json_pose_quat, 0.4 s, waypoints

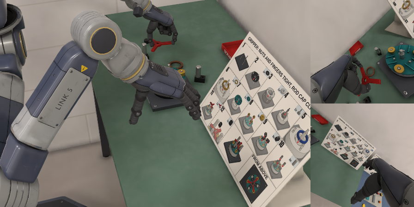R 375 -379 327, 0 0 -100, 100 0 0, 96, tips 15 -12 123, 21 106 124, 4 106 125, -13 107 122, -28 104 102. L 556 217 113, 1 0 -100, -99 14 -1, 38, tips 15 -10 124, 15 -82 125, 6 -44 65, -10 -42 58, -22 -41 52. Base. Camera 199 -973 865, 20 74 -64, 96 -28 -2
{"right": {"position": [0.375, -0.379, 0.327], "rotation": [0.001, -0.707, -0.707, 0.001], "gripper": 0.096, "thumb": [0.015, -0.012, 0.123], "index": [0.021, 0.106, 0.124], "middle": [0.004, 0.106, 0.125], "ring": [-0.013, 0.107, 0.122], "little": [-0.028, 0.104, 0.102]}, "left": {"position": [0.556, 0.217, 0.113], "rotation": [0.006, -0.655, 0.755, -0.003], "gripper": 0.038, "thumb": [0.015, -0.010, 0.124], "index": [0.015, -0.082, 0.125], "middle": [0.006, -0.044, 0.065], "ring": [-0.010, -0.042, 0.058], "little": [-0.022, -0.041, 0.052]}, "base": [0.000, 0.000, 0.000]}

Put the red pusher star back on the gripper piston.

{"right": {"rotation": [0.000, -0.707, -0.707, 0.000]}, "left": {"position": [0.547, 0.116, 0.133], "rotation": [0.002, -0.692, 0.722, -0.005], "gripper": 0.024, "thumb": [0.015, -0.017, 0.125], "index": [0.016, -0.075, 0.125], "ring": [-0.010, -0.041, 0.058], "little": [-0.021, -0.041, 0.052]}}
